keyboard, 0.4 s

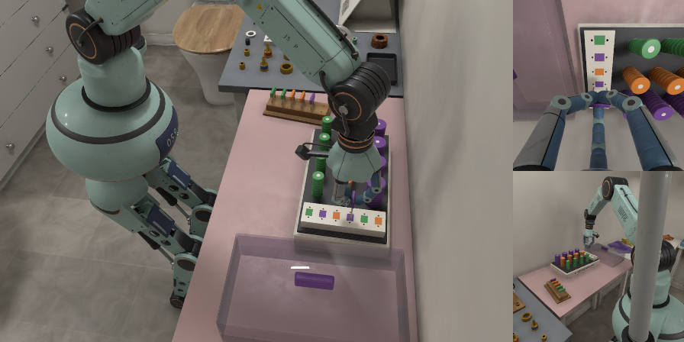R 138 680 541, 4 100 -1, 67 -1 74, 4, tips 0 -9 145, 6 3 146, -13 8 147. Base. Camera 814, -5 74 67, 100 7 0

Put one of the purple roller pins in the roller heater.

> a1 f8 w2 k3 e1 x4
